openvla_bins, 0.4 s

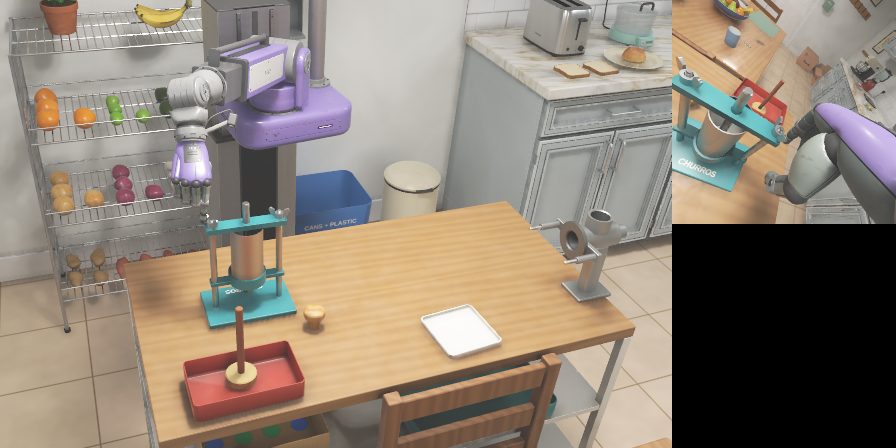R -271 -33 1474, -5 84 55, 18 55 -82, 23, tips 15 20 122, 15 81 123, 6 36 87, -8 32 79, -18 32 71. Base. Camera 1039, 5 -83 -55

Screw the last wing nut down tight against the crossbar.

155 135 121 128 128 128 55 128 128 128 128 125 128 128 128 128 128 128 128 128 128 128 128 128 128
